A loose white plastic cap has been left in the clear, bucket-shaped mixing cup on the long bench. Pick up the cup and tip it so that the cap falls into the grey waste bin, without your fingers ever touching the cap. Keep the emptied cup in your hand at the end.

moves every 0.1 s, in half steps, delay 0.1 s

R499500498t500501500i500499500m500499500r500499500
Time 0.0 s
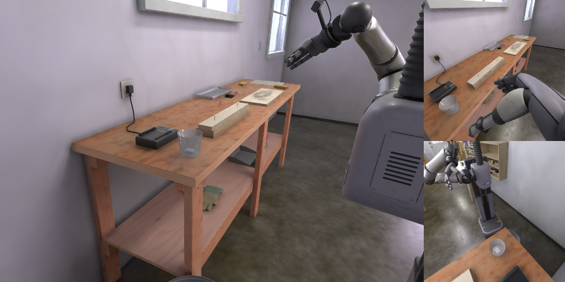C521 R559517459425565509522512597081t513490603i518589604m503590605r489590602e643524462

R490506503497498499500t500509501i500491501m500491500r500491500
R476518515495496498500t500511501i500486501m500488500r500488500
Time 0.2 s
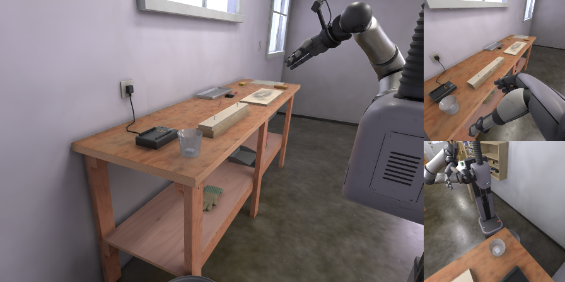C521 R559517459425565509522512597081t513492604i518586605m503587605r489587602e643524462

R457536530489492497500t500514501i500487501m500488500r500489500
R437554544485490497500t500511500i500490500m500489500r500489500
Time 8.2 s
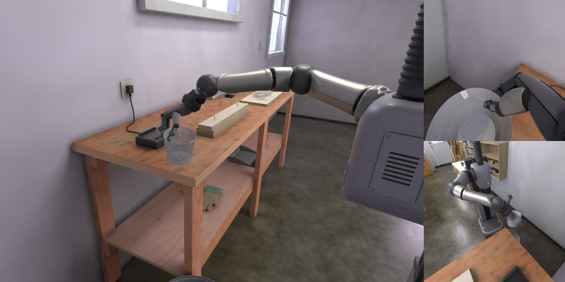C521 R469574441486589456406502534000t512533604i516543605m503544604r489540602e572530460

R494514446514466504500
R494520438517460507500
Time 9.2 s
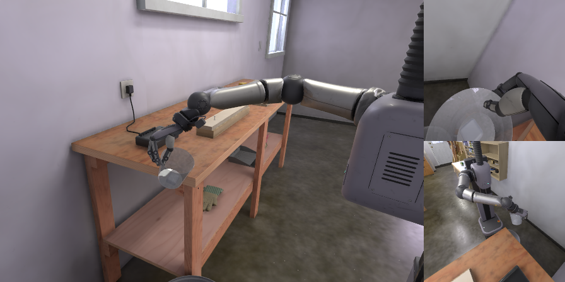C521 R467587417491596474403486480000t512533604i516543605m503544604r489540602e564539455

R509560443523462526500
R509566448522464529500
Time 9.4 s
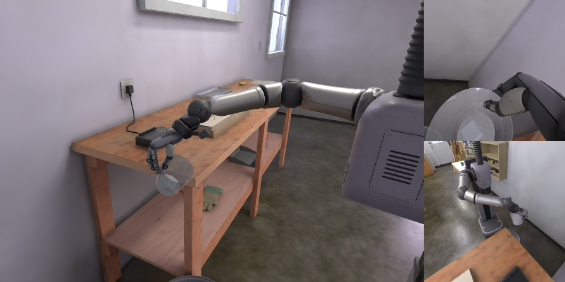C521 R468591413487597479407481468000t512533604i516543605m503544604r489540602e564542454

R511570451521466532500
R512576458520468534500
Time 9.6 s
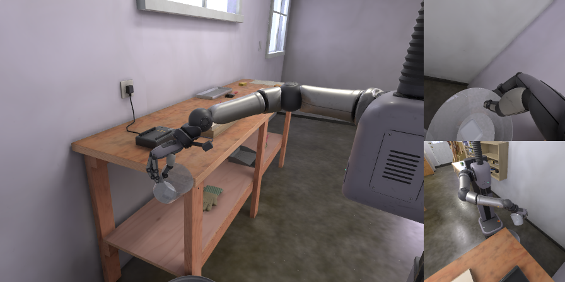C521 R468596409481597484413476458000t512533604i516543605m503544604r489540602e563545454

R513580464520468537500e505556497
R514584470521470539500e510562497
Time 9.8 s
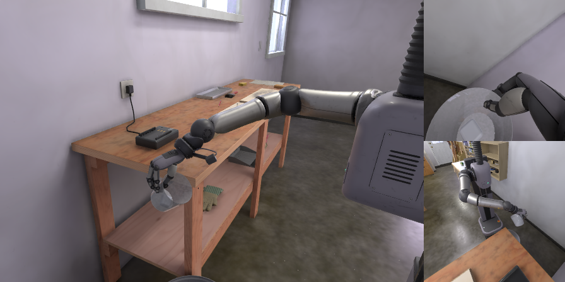C521 R468602406474596487419471449000t512533604i516543605m503544604r489540602e563549453

R513584477519474540500e512566496
R514578484516480539500e513560495
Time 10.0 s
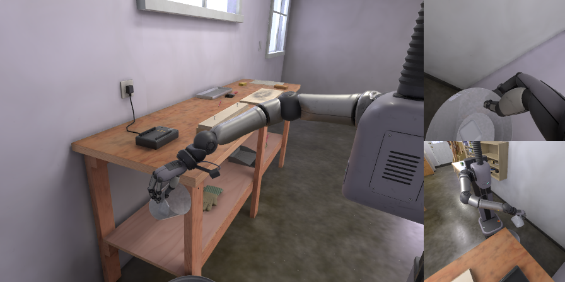C521 R469609404465593490427466441000t512533604i516543605m503544604r489540602e564554453

R513572491515484537500t501512495i501489495r501498499e513550495
R511558494512488532500e503528494
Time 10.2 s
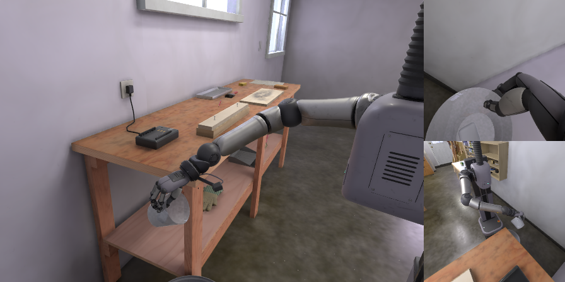C521 R470615403455589492435461435000t512533604i516543605m503544604r489540602e565558453

R508546498510490527500i500491496e496510493
R507536501507494521500i497494498e496510493
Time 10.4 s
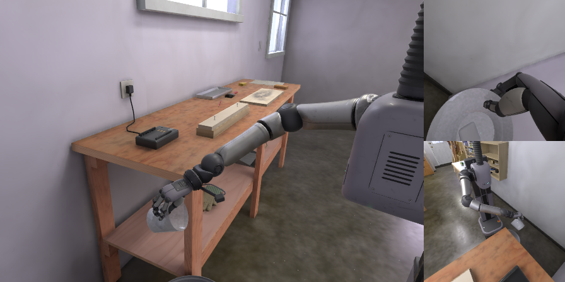C521 R470620403448585493441458432000t512532604i520541605m503544604r489540602e565560452

R505532502508496519500e502518495
R508530503508498519500i498492497
